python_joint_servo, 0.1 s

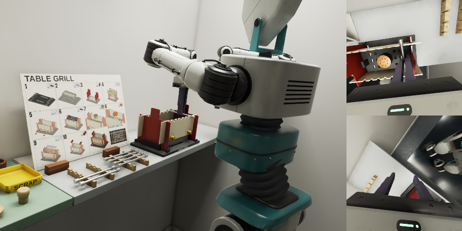R joints 114 51 -101 106 106 -94 9, 437 -239 183, 0 -1 -100, -71 70 -1, 66. L joints 102 1 -95 69 102 -90 -96, 484 -44 142, 0 1 -100, 28 -96 -1, 7. Torso joints 391. Base. Camera -436 818 397, 73 -65 -21, -64 -76 12
right.servo_j([1.984, 0.884, -1.754, 1.843, 1.851, -1.638, 0.148])
right.gripper.move(0.066)
left.servo_j([1.776, 0.014, -1.653, 1.209, 1.788, -1.576, -1.675])
left.gripper.move(0.007)
torso.move(0.391)
base.move(0.000, 0.000, 0.000)

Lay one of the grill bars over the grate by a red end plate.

left.servo_j([1.773, 0.017, -1.649, 1.206, 1.792, -1.576, -1.681])
left.gripper.move(0.022)
base.move(0.000, 0.000, -0.001)
